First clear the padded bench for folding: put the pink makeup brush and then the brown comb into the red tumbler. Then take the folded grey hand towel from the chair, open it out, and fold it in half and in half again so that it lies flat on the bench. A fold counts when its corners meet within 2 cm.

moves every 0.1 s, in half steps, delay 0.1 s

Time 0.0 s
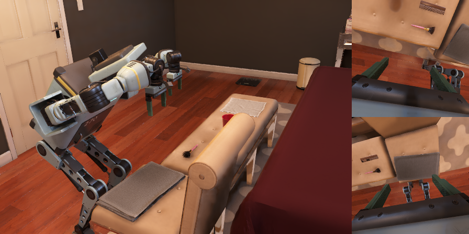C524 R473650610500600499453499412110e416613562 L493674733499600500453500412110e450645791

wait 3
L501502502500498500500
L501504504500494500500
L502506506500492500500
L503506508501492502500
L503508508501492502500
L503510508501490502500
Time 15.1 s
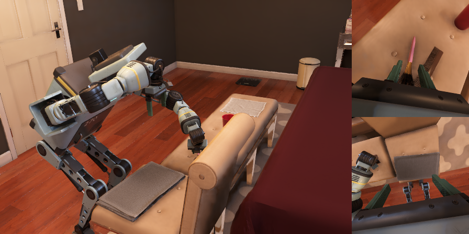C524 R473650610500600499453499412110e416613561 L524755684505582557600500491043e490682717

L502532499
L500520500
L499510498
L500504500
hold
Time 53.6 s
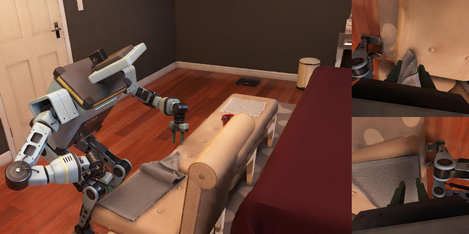C524 R406745585508595530412492547028e336682531 L493745697488596476588500453043e452700769

R486512488
hold
hold
hold
R497512500498502497500 L500514497
R492526499493502493500 L499532496
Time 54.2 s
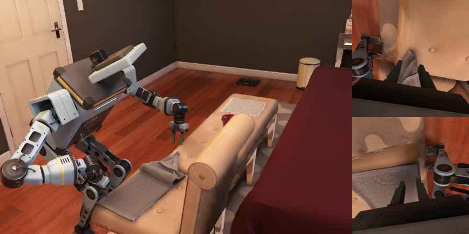C524 R403747582507596529412492547028e333679531 L493745697488596476588500453043e452700769

R489540498491502491500 L498548494
R489546498493502493500 L501556494
R492542499495502496500 L501556494
R497532500 L500546497
R500518500e506504501 L500532500
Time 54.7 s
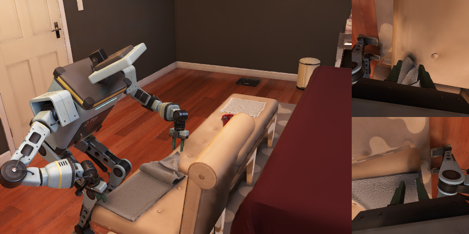C524 R401757582513597523413500549028e330681533 L493758696488596476588500453043e449704766

L500520500
L500510500
hold
L500500500502500499497
L500498500502500499509
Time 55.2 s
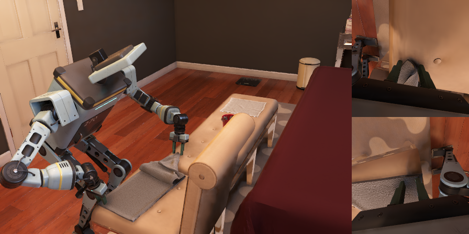C524 R401759582513597522413500549028e330682533 L493763696488596476588500453043e448706765

hold
hold
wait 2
R500502500
R500506500
R500510500
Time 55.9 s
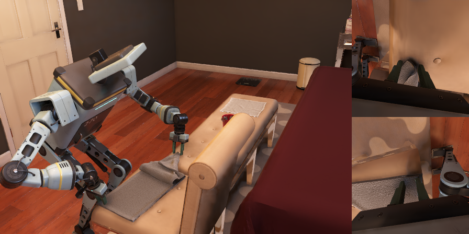C524 R401759582513597522413500549028e330682533 L493762696488597477588500453042e448706765

R500512500
R500512500
R500500500
hold
hold
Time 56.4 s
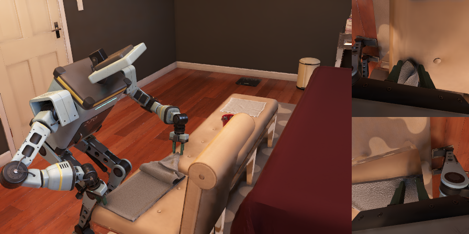C524 R401760582513597522413500549028e330682533 L493762696488597477588499453042e448706765

hold
hold
hold
R500502500500500500490 L500500500500500500490
R500502500500500500490 L500500500500500500490
R500502500500500500490 L500500500500500500490
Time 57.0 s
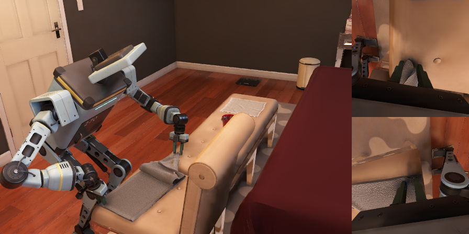C524 R401760582513597522413501549018e330683533 L493762696488597477588500453032e448706765

R500502500500500500491 L500500500500500500490
R500502500500500500492 L500500500500500500490
R498502501501500502495 L500500500500500500490
L500500500500500500493
L500500500500500500494
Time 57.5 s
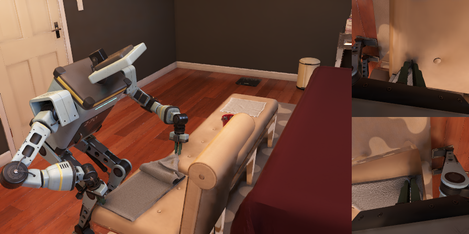C524 R401760582513597522413500549005e330683533 L493762696488597477588499453013e448706765

hold
R498502501500500500500
hold
L500500500500500500490
hold
hold
L500502500
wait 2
R500488500503500505500 L501486502
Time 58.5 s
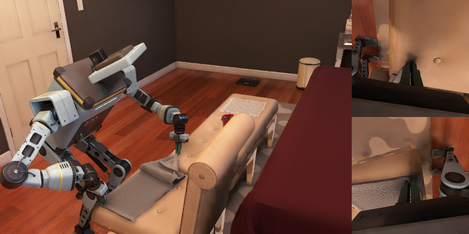C524 R401760582513597522413501549005e330683533 L493762696488597477588499453005e448706765

R500470500509498509500 L501466504
R503448498516496513500 L502440506
R505426497520494515500 L504420509
R508408494523492518500 L507404517
R511400495521494519500 L507398524499502498500
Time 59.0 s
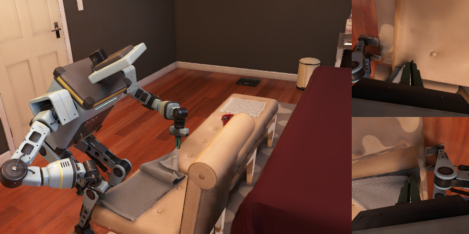C524 R402750581505595532412488547004e332678531 L494751697489597477588499453005e451702768

R514404492514496512500 L506402530498502497500
R514410492 L507406534495500493500
R515410490500498500500 L509406540496498491500
R518404487499498498500 L510402545496498491500
R521402488500500497500 L509402547494500492500
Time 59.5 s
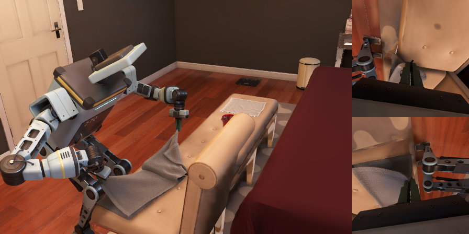C524 R405724579496591541412477542004e336672527 L496724705494596474588493453005e453689777

R521400488500500497500e522474489 L510402549494500492500e488446535
R521398488499500498500e529476489 L511400551496500491500e492448530
R521402485499498498500 L513400547496498491500e494450526
R526402484499498498500 L520400545496498491500e502458516
R527402483499500496500 L526402543496500491500e506450515
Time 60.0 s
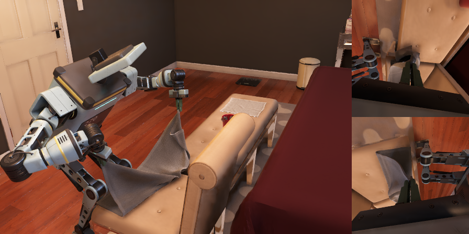C524 R411697576498592540411480542004e343666525 L499697718502595469588484455005e450676786

R533404481497504490500 L533402540495498489500
R534408479497506485500e529468492 L537404535496496488500
R537408479497506482500e524456493 L545402532497496485500
R538408478498508480500e521450495 L549404531497496485500
R542410476498508480500e521458495 L554406531497496485500
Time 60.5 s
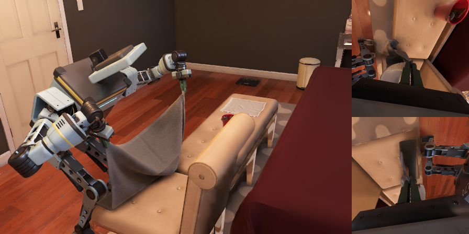C524 R419671570509592538411490545004e353659523 L509671728512593466586473457005e454663788

R543410474498508480500e522456497 L555404530497496485500
R542412476496508481500e523456498 L554406528496496483500
R542410476495508479500e523450501 L554406528496494483500
R542412476495508479500e521452502 L554408528495496486500
R540418477496508481500e525458504 L550414526496496488500
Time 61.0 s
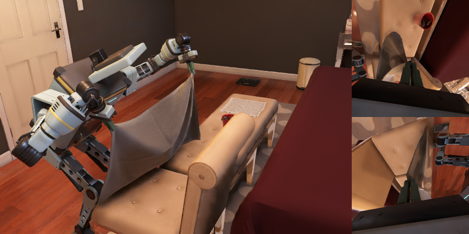C524 R430647564528590534414507551004e360647522 L523645736526590464584461462005e458644787

R529440482498506487500e520474503 L537436518497496490500
R517462490499504491500e510478503 L524460513499498491500
R508482494 L512482506
hold
L500500500
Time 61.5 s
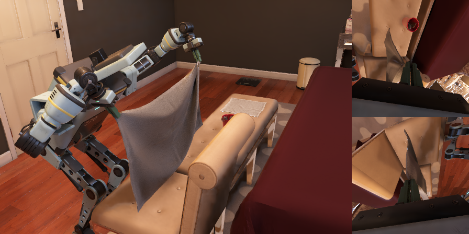C524 R437633560539587531418517555004e364639523 L532630741533587463581454464005e458631785

R500500500
hold
hold
hold
hold
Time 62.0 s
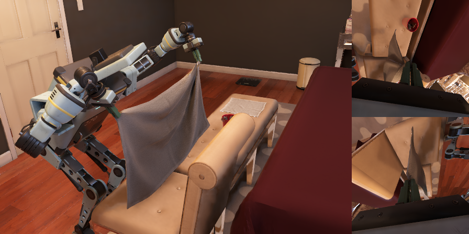C524 R437633560539587531418517555004e364639523 L532630741533587463581454464005e459631785

hold
hold
hold
hold
hold
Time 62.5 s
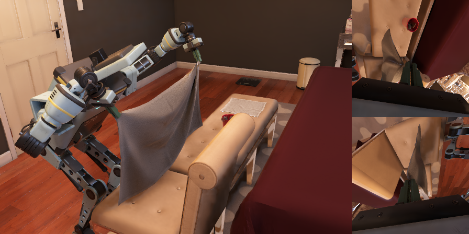C524 R437633560539587531418517555004e364639523 L532630740533587463581454464005e459631785

hold
hold
hold
hold
hold
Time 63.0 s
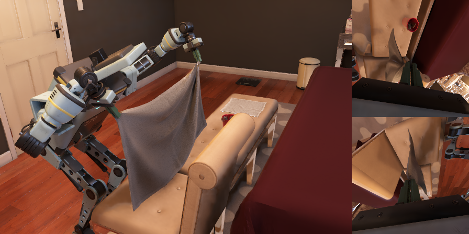C524 R437633560539587531418517555004e364639523 L532630740533587463581454464005e459631785

hold
hold
hold
hold
hold
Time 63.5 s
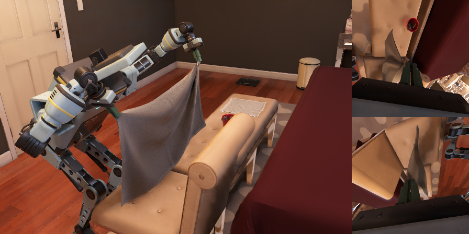C524 R437633560539587531418517555004e364639523 L532630740533587463581454464005e459631785

hold
hold
hold
hold
hold
